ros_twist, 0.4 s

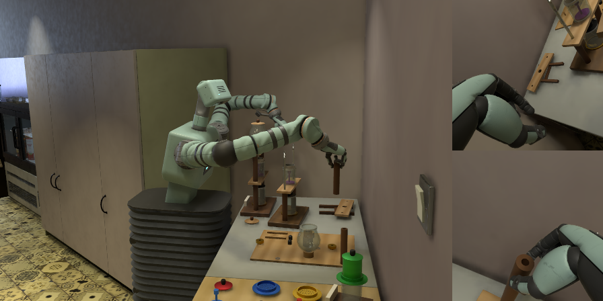R 664 -292 300, 5 46 -89, 99 -10 0, 8, tips 13 24 104, 13 53 105, 6 37 53. L 411 317 286, 0 0 -100, -83 55 0, 9, tips 13 -24 105, 13 -55 105, 5 -36 62. Base. Camera 626 -1990 697, -21 96 -20, 98 20 -3

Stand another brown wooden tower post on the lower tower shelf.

right_twist: {linear: {x: -0.080, y: 0.178, z: 0.143}, angular: {x: 0.01, y: 0.00, z: 0.20}}
right_gripper: {position: 0.000}
right_thumb: {thumb_x: 0.000, thumb_y: 0.000, thumb_z: 0.000}
right_index: {index_x: 0.000, index_y: 0.000, index_z: 0.000}
right_middle: {middle_x: 0.000, middle_y: 0.000, middle_z: 0.000}
left_twist: {linear: {x: -0.001, y: 0.000, z: 0.000}, angular: {x: 0.00, y: 0.00, z: 0.00}}
left_gripper: {position: 0.009}
left_thumb: {thumb_x: 0.000, thumb_y: 0.000, thumb_z: 0.000}
left_index: {index_x: 0.000, index_y: 0.000, index_z: 0.000}
left_middle: {middle_x: 0.000, middle_y: 0.000, middle_z: 0.000}
cmd_vel: {linear: {x: 0.000, y: 0.000}, angular: {z: 0.000}}
